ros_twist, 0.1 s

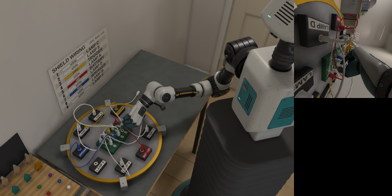R 470 -265 107, 78 -21 -59, 26 97 0, 1, tips 16 34 124, 16 56 126, 7 45 62, -10 43 56, -22 41 51. Base. Camera 554 551 1142, -16 -67 -72, -97 24 0

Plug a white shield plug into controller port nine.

twist: {linear: {x: 0.000, y: 0.000, z: 0.000}, angular: {x: 0.00, y: 0.00, z: 0.00}}
gripper: {position: 0.000}
thumb: {thumb_x: 0.000, thumb_y: 0.000, thumb_z: 0.000}
index: {index_x: 0.000, index_y: 0.000, index_z: 0.000}
middle: {middle_x: 0.000, middle_y: 0.000, middle_z: 0.000}
ring: {ring_x: 0.000, ring_y: 0.000, ring_z: 0.000}
little: {little_x: 0.000, little_y: 0.000, little_z: 0.000}
cmd_vel: {linear: {x: 0.000, y: 0.000}, angular: {z: 0.00}}
